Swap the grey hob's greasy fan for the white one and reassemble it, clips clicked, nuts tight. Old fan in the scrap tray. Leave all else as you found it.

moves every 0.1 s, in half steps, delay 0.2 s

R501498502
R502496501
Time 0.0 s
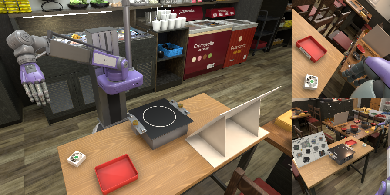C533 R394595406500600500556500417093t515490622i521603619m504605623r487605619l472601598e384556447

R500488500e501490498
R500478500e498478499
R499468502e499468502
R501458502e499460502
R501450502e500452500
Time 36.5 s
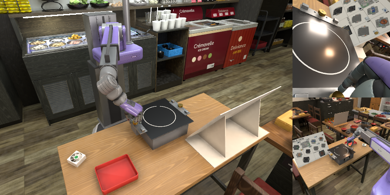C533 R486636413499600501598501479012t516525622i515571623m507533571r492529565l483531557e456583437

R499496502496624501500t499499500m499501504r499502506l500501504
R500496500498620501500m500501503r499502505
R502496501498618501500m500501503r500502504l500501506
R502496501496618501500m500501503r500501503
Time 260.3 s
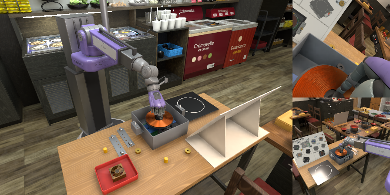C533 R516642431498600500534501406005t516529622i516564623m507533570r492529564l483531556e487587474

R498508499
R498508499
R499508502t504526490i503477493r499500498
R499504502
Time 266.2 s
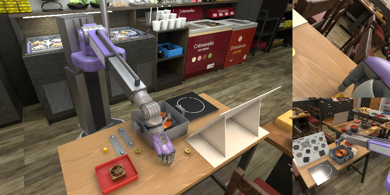C533 R521661378499600500551500414014t515525622i516573622m506536587r492531578l482532570e491605421

Rt500501501i500499500m500501501
Rt500501501i500498500r500500501
Ri499497500
Rt500505500i500495500
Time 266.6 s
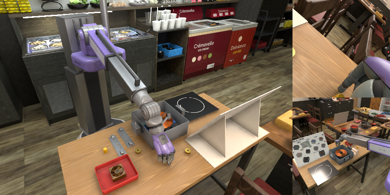C533 R521660378499600500551500414011t515528622i516571623m506536586r491531578l482532570e491605421

Rt500505500i500495500
Rt500504500i501495499
Rt500504500i501495499
Rt500501499i499500500
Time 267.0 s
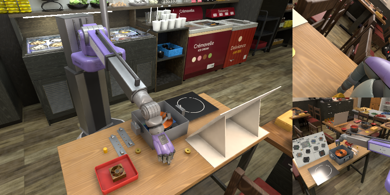C533 R521660378499600500551500414004t515533622i515566623m506537587r491531579l482532570e491604421

Rt500506497i500496499m500499498r500500498l500500499
Rt501510496i501490498m500498496r500499496l501499496
Rt501510496i502488497m500498496l502499496
Ri502489498m500498496r500499496l502500496
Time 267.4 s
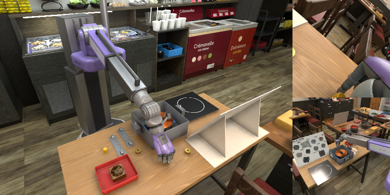C533 R521660378499600500551500414001t515535622i515565622m506536587r491531578l482532570e491604421

Rm500498496r500499496l502500496
Rm500498496r500499496l501499496
Rm500499496r500499496l500499496
R497496501t501509497i500492498m500499496r500499496l500499496
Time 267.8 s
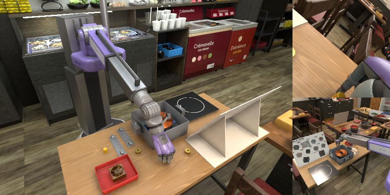C533 R521660378499600500551500414000t515535621i516563622m507534581r492530574l484531564e491604421

R497490501t501508497i500493498m500499496r500499496
R498480504t501507498i500494499m500499496r500499496l500500498
R500462513501512498500i501494499m500499496r500499496
R502446526500528500500t501506498m500500496r500500496l500501499
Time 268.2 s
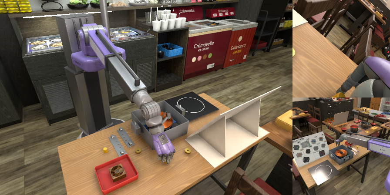C533 R521660378500600500551500414000t515535621i516563622m507532577r492529569l484530559e491604421

R506428544500548500500
R508420558500564500500i501495499
R511416566500574500500r500501498
R510420568499576502500
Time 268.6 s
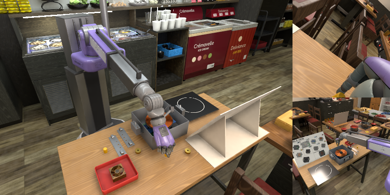C533 R522651382500600501536501407000t515535621i516563622m507532572r492528566l483531557e494596427

R511430569499578502500
R510446568501578503500t501506498i500495499l501500502
R510466568501578503500m500501501
R511484569501576503500
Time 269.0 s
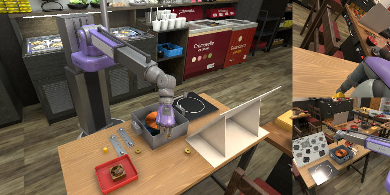C533 R524635397501600500481500402000t516535621i516563622m507532572r492529565l483531557e510582445

R511502566502574501500
R509516561502570501500t501507499i501493499
R506530541502548501500
R502538522502524501500
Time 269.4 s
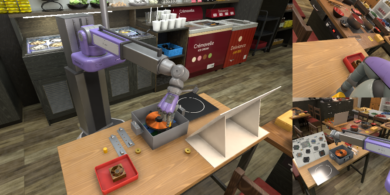C533 R526633408501600500441500419000t516535621i516563622m507533573r492529565l483531557e521580450

R499528506502508501500
hold
hold
R497498501
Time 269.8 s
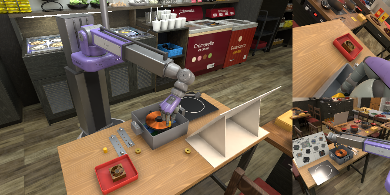C533 R527639414501600500424501434000t516534622i516562622m507533573r492529565l483531557e526586451

Rt500508497
hold
hold
hold
R496498500
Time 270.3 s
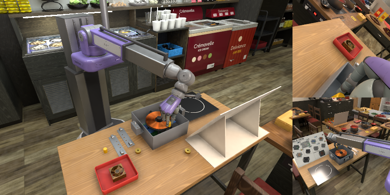C533 R527639414500600501424501435000t515534622i516562622m507533573r492529565l483531557e527586451

hold
hold
hold
hold
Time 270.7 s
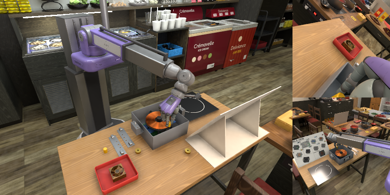C533 R527639414500600501424501435000t515534622i516562622m507533573r492529565l483531557e527586451

R498502499
R498508499503500499500
R498510499
R497510501
R497510501
R497512501
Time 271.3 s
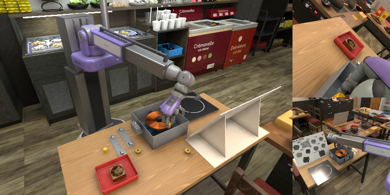C533 R527641413500600502424502435000t515534622i516562622m507533573r492529565l483531557e527587450

R497512501
R497512501
R497510501
R497508501
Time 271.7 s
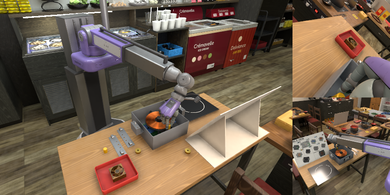C533 R527644414500600502424502435000t515534622i516562622m507533573r492529565l483531557e527589450

R497504501
hold
hold
Rt500504499i500497500r500500499l500500501
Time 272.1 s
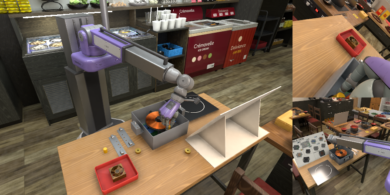C533 R527645414501600502424502435000t515534622i516563622m507533573r492529565l483531557e527591450

Rt500499500i499500500r500500499l500500499
Ri500501500r500500499l501500500
Rr499500500l501500500
Rt500499500i500501500r500500501l500500501
Ri500501500r500501500
Rt500495500i499505501m500500501r500500501l500500501
Rt500493500i500507501m500500506r500500504l500500502
Ri500505501m500501505r499500506l500501509
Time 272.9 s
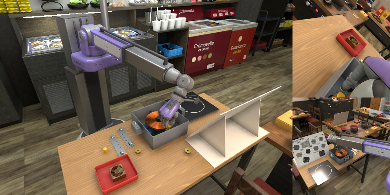C533 R527645414500600502424502435002t515532622i516564622m507533573r492529566l483531557e526591450

Ri500502500m500500507r500500506l500500506
Rm500500506r499501504l500500504
Rm500501506r500501503l500500502
Rr500501503l500500502
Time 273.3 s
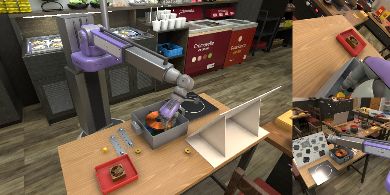C533 R527645414500600502424502435011t515526622i515570623m507533580r492529573l483531564e526591450

Rm500501502r500501503l500501502
R498494499m500501502r499501503l500501505
R498484499m500501502
R497474501497500501500m499501502l500501502
R499468502m499501501l500501502
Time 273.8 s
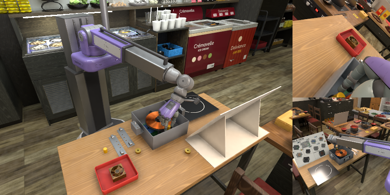C533 R527645414500600502424502435012t515525622i515570623m507535585r491531577l482532567e526591450

R500470504
R505474507m500501500
R510482512
R516490517
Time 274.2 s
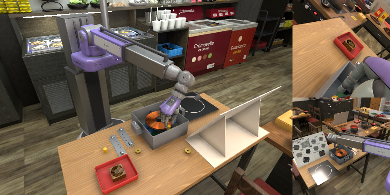C533 R527640414500600501424500435012t515525622i515570623m506536587r491531579l482532570e527586451

R517498520
R517504520498500499500
R511510514
R503512506
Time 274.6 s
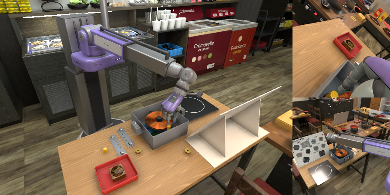C533 R530638417500600501424500435013t515525622i515570623m506536587r491531579l482532570e530585454

R499512502
R498512499
R498514499
R498518499
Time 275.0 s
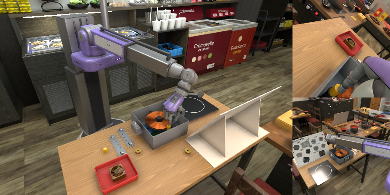C533 R532640418500600500424500435013t515525622i515570623m506536587r491531579l482532570e531587455

R497522501
hold
R499522502
Ri499502500
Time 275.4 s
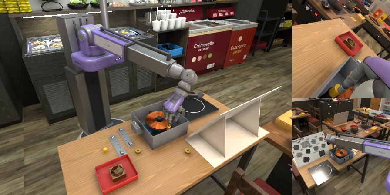C533 R532641418500600498424499435012t515525622i515569623m506536587r491531579l482532570e531588456

R500516500
R498506499
R497496501
R497488501i500502500
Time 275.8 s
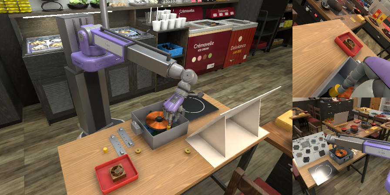C533 R532641418499600498424498434013t515525622i515570623m506537587r491531579l482532570e531588456

R497484501
Ri500500501
hold
Ri500499500
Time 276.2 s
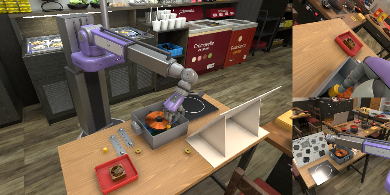C533 R532639418500600500424500435013t515525622i515571623m506537587r491531579l482532570e531586455

hold
R494494499
R477482492
R455468486
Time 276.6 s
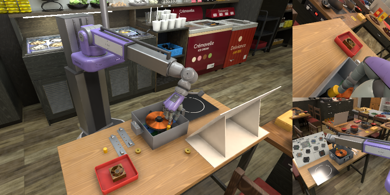C533 R532639418500600500424500435013t515525622i515570623m506537587r491531579l482532570e531586455

R424466476
R403472470
R388478464
R386480463
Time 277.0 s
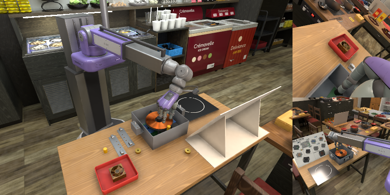C533 R522634415500600500424500435013t515525622i515570623m506537587r491531579l482532570e524582453

R385484465
R385486465
R386494463
R386502463
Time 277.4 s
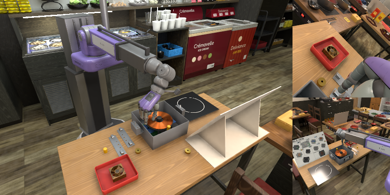C533 R498630407501600500424501434013t515525622i515570623m506537587r491531579l482532570e500578447

R390520465
R393536467
R398550467
R401558469
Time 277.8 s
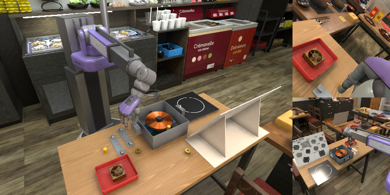C533 R479632401501600500424501435013t515525622i515570623m506537587r491531579l482532570e485579443

R403564470
R408564473
R426558477
R449548485
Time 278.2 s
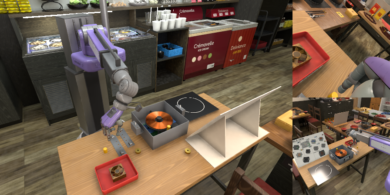C533 R460644394501600500424501435013t515525622i515570623m506537587r491531579l482532570e469588438

R472530492
hold
hold
hold
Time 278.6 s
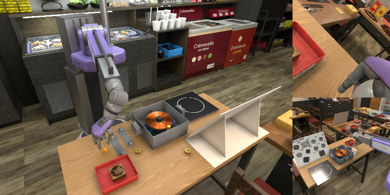C533 R451652391500600500424500435013t515525622i515570623m506537587r491531579l482532570e460597435

hold
hold
hold
R502500501
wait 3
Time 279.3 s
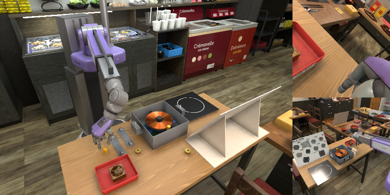C533 R451653391500600500424500435013t515525622i515570623m506537587r491531579l482532570e460597435

R499516502
R501534503
R501540503
R499532502
R497518501
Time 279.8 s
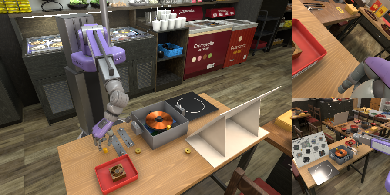C533 R451656392500600500424500435013t515525622i515570623m506537587r491531579l482532570e460600435

hold
R500500500
hold
hold
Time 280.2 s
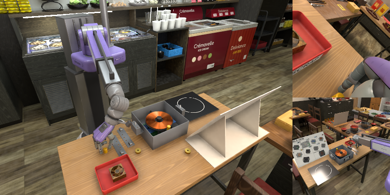C533 R451660392500600500424500435013t515525622i515570623m506537587r491531579l482532570e460604435

Rt500504500i501494500
Rt500505500i501492499
Rt500505500
Rt499505500
Rt500505500i499500500
Rt500505500i500501500
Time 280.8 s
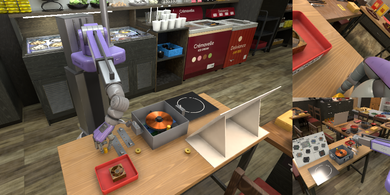C533 R451660392500600500424500435004t515530622i516563622m506537587r491531579l482532570e460604435

Rt500501499i500503500
Rt500504498i500497500m500499498r501499497l500500499
Rt500508496i501491498m500498496r501499496l501499496
Rt501511496m500498496
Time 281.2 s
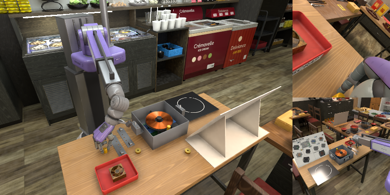C533 R451660392500600500424500435002t515534622i516565622m506537587r491531579l482532570e460604435

Ri501491498m500498496r500499496l502499496
Rm501498496r500499496l501500496
Rm501499496r500499496l501499496
Rm500499496r500499496l501499496
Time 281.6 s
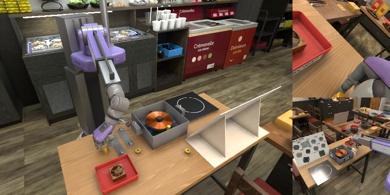C533 R451660392500600500424500435000t515535621i516563622m506534582r492530575l483531566e460604435

Rt501509497m500499496r500499496l501500496
Rt501508497i501492498m500499496r500499496
R499490502t501507498i501493499m500499496r500499496l500500498
R501480503t501506498i501494499m500499496r500499496l500500498
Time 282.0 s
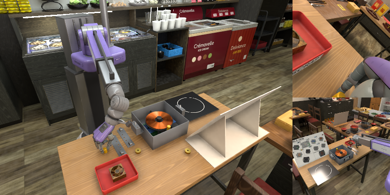C533 R451660392500600500424500435000t515536621i516564622m507533577r492529570l484531560e460604435

R511460514m500499496r500500496
R524444528t500507498i501492498m500500497
R541430546
R555424560m500501499r500501498l500500501
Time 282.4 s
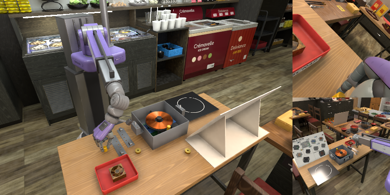C533 R453655393500600500424500435000t515535621i516563622m507532572r492528566l484531557e462598438

R562420568t501508498i501494499
R565420570
R567422571
R568428574t501506498i501492498m500500501l500500502
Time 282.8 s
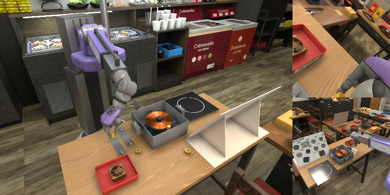C533 R463641404500600499424500435000t515536621i516564622m507533571r492529565l483531557e471585449

R572444578
R577462583
R581484587i501493499m500500501
R582502590
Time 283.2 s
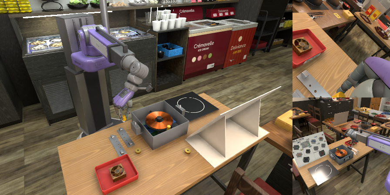C533 R477628419500600499424500435000t515536622i516564622m507533572r492529565l483531558e482576462

R582512590
R583518588
R580526584
R572534578
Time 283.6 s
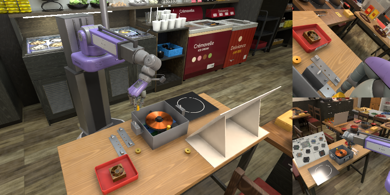C533 R491628434500600499424499435000t515535622i516563622m507533572r492529565l483531558e491576473

R550544555
R525548529
R509534509
R501514503
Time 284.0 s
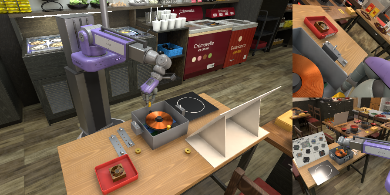C533 R504634449500600499424499435000t515535622i516563622m507533572r492529565l483531558e503582485

hold
hold
hold
hold
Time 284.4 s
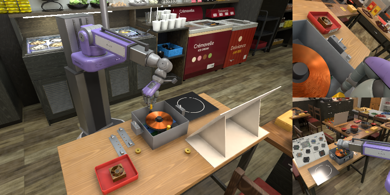C533 R506639450500600500424500435000t515535622i516563622m507533572r492529565l483531558e504585486

hold
R496498498
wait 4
R499504502498500504500
R502508501495500506500
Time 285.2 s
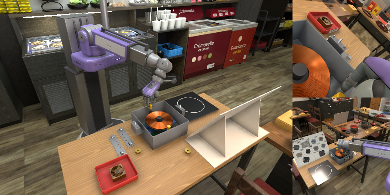C533 R505639450500600500424500435000t515535622i516563622m507533572r492529565l483531558e504585486

R502510501495500506500
R500508500
R497510501
R497510501
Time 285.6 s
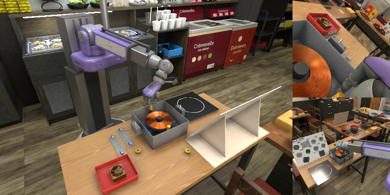C533 R506640450497600497424496435000t515535622i516563622m507533572r492529565l483531558e505587486

R497510501
R498508499
R498510499
R498510499
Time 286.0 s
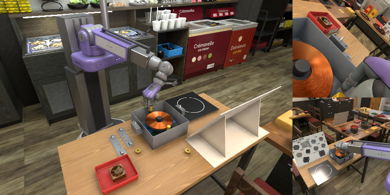C533 R506643450497600497424496435000t515535622i516563622m507533572r492529565l483531558e506590487

R500510500
R500508500
R497506501
R497502501
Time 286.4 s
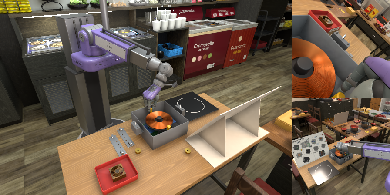C533 R506645450497600497424496435000t515535622i516563622m507533572r492529565l483531558e506591487

R498498499
hold
hold
hold
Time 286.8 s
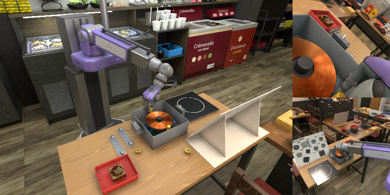C533 R506645450497600497424496435000t515535622i516563622m507533572r492529565l483531558e506591487

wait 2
R497500501t501506498i500495499r499500499
Rt500502500i500498500r500500499
Rt500499500i500501500r501500500l501500500
Rr501500500l501500500
